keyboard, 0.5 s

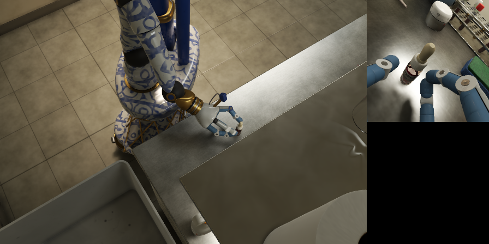R 160 1019 436, 81 44 -39, -43 -1 -90, 26, tips 0 -51 147, 6 2 144, -6 2 144. Camera 1065, -1 91 42, 100 1 0

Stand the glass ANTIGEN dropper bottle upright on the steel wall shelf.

> d7 f5 x15
